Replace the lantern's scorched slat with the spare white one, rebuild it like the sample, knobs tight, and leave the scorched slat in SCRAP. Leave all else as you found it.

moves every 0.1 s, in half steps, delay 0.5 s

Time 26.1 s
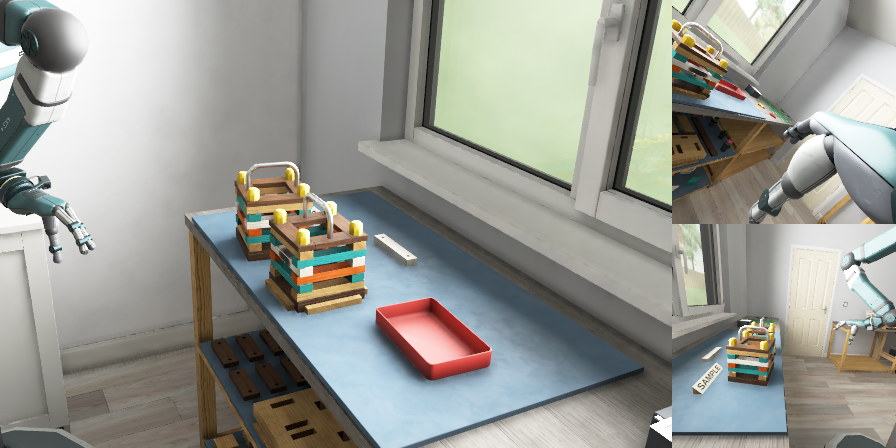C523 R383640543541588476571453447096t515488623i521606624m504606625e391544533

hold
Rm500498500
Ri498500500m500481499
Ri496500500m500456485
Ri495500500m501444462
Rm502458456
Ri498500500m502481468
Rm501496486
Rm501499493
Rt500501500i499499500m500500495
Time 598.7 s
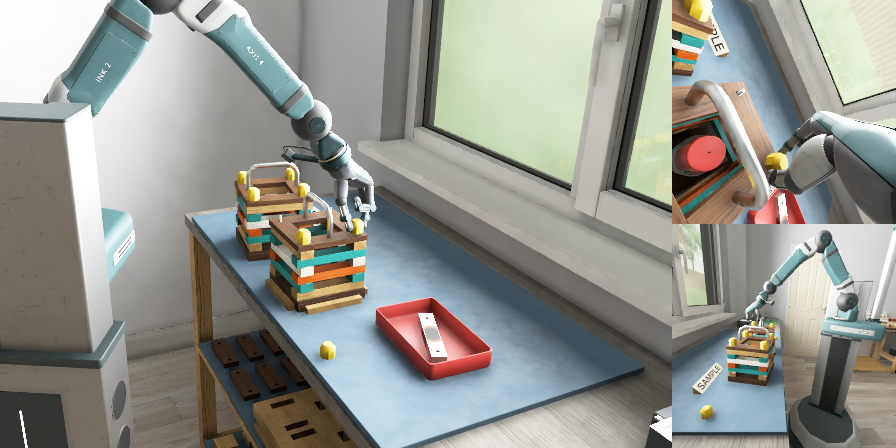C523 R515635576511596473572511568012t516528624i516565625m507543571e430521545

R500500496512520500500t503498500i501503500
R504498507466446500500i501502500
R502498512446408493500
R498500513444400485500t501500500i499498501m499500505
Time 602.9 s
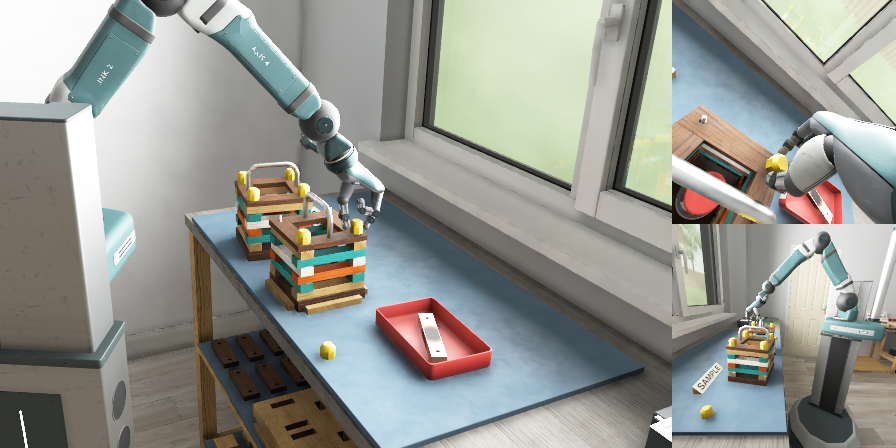C523 R515635576492599490590511541014t515525624i516566624m506543570e431522544

R502500487559604511500t504508498i494495498m500500501
R502500487554588502500t506498500i495504500
R502498495512518500500t505498500i499503500
R503496505466444500500
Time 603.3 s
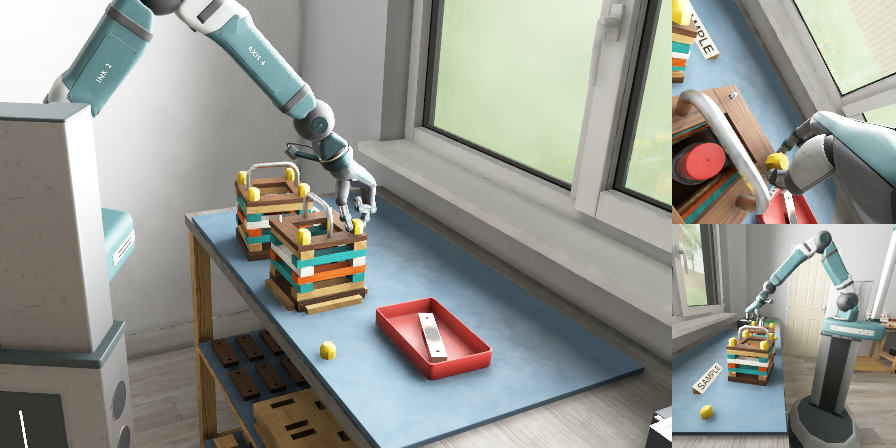C523 R515635575499598481583511554010t514528624i520563624m506543569e431522544

R502498512444406494500i499500500
R498500513444398485500t500499501i496499501m500500505
R492500511447398474500t500504500i497499500
R490502510457414471500t501516497i499489497m500500501
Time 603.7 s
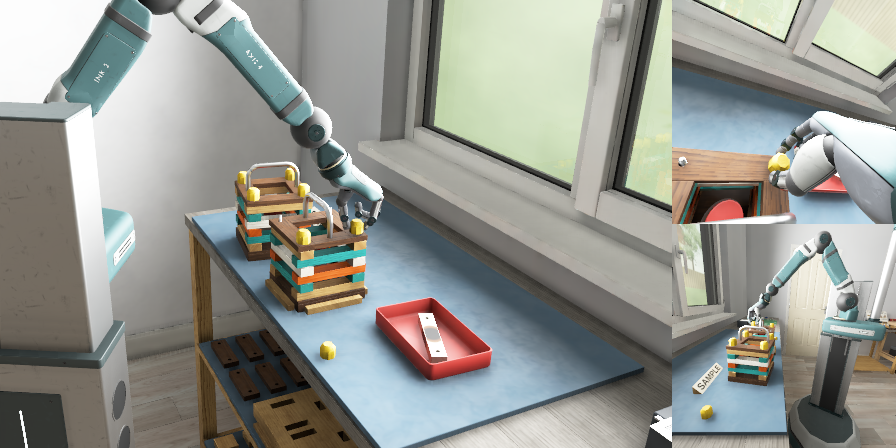C523 R515635575492596527599511491011t512527624i519564624m506543569e430521542

R496500502492484493500t503527491i503478491m500500497
R507498496528558521500t503529489i504476490
R511498492548594529500t502527491m500500497
R507498487554602520500t501521494i501482494
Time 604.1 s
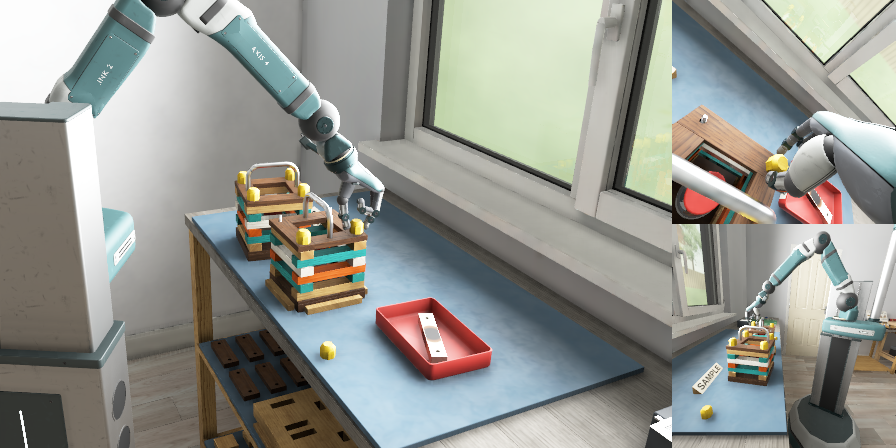C523 R515635576493599489590511542015t515525624i518566625m506543570e431522544

R502500487558602509500t501507498i498494498m500500501
R499500487554588502500t503499500i498502500
R502500495512518500500t503498500i500502500
R503498505463444500500i500502500
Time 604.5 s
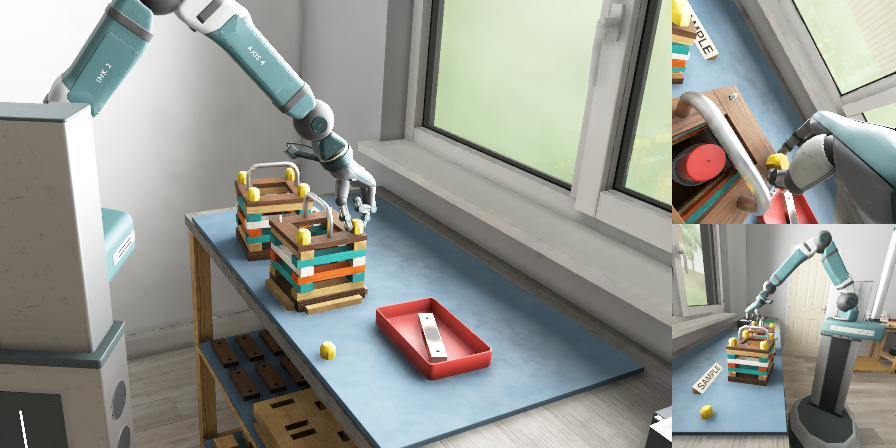C523 R515635576499598481583511554010t515528624i517564624m506543571e431522544

R502498512444406494500
R498500513444398485500t499501500i498498501m500500504
R491500509447398474500t500506499i499499500m500500503
R490502510457412471500t501518496i501488497m500501500
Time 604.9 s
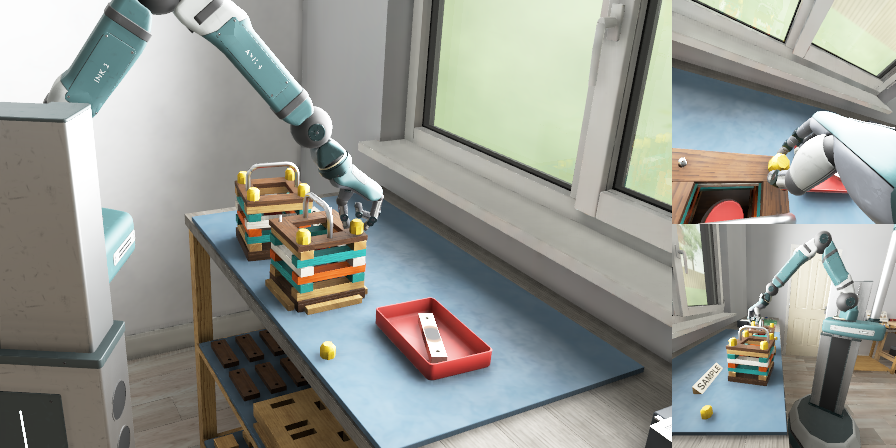C523 R515635575492596528599511490012t514527624i517565624m506543570e430521542

R497500504492482493500t502528491i504477491m500500497
R507498496529558520500t502530489i504474489
R511498492548596529500t503530489i504473489m500500497
R508498489554604523500t502523492i502480493m500500498
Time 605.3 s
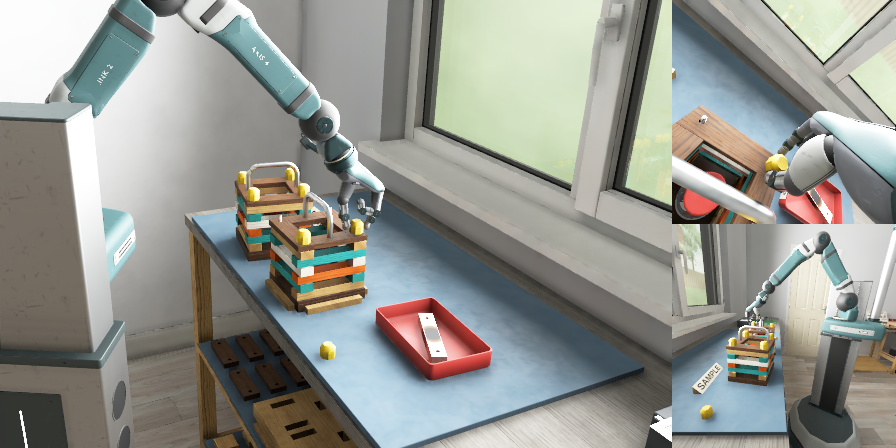C523 R515635576492599490590511541015t516525624i516566625m506543572e431522544

R503500485559602511500t500508498i502493499m500500501
R500500484554588502500t500499500i501502500
R502500495511518499500t500498500i501503500
R503500505465444499500
